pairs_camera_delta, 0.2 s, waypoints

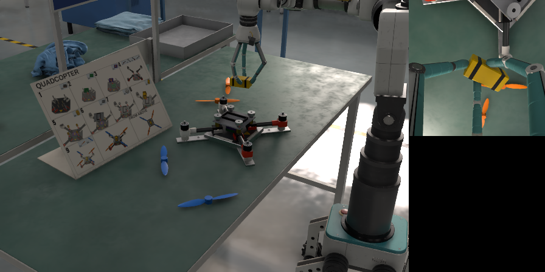R 149 -201 1750, 0 87 49, -91 -20 36, 35, tips 0 -22 198, 21 13 199, -21 13 199. Base. Camera 817, 0 -87 -49

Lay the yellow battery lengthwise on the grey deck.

position x=-16 y=+39 z=-72 rotation rx=-0.1 ry=+4.0 rz=+2.5 grip=-15 thumb thumb_x=+0 thumb_y=+14 thumb_z=-4 index index_x=-22 index_y=-11 index_z=-8 middle middle_x=+22 middle_y=-10 middle_z=-8
